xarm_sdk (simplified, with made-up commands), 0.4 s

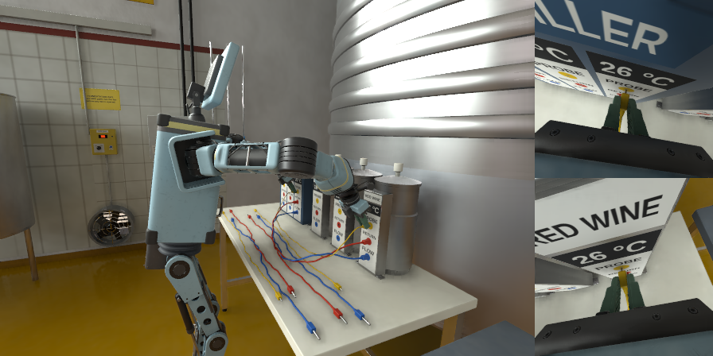R 588 -370 199, 56 -1 -83, -1 -100 0, 13. L 589 229 199, 55 1 -83, 2 -100 0, 13. Base. Camera -92 -1095 546, 35 92 -18, 93 -36 1
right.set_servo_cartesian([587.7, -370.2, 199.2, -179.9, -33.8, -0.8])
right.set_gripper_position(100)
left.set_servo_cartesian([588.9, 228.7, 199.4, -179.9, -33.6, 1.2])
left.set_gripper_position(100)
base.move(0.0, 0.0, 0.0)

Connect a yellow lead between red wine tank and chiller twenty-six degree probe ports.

right.set_servo_cartesian([594.8, -370.3, 199.1, -180.0, -34.2, -0.8])
right.set_gripper_position(0)
left.set_servo_cartesian([595.5, 228.9, 199.3, -180.1, -34.0, 0.8])
left.set_gripper_position(1)
